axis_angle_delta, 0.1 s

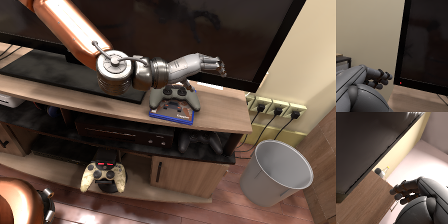R -15 -735 684, -7 -78 -63, -24 -60 77, 71, tips 13 -2 104, 18 81 105, 3 81 105, -10 81 102. L 450 112 684, 13 -89 -44, -97 -1 -26, 81, tips 13 10 103, 18 -89 104, 3 -89 105, -11 -90 102. Camera -318 -450 934, 61 -40 -68, -44 -89 12

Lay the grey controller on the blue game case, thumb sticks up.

right position: -0.2 0.1 0.2; rotation: -1.00 0.05 -0.04 0.9; gripper: 7.0; thumb: 0.0 0.1 0.0; index: 0.0 0.0 0.0; middle: 0.0 0.0 0.0; ring: 0.0 0.0 0.0
left position: 0.0 0.0 0.0
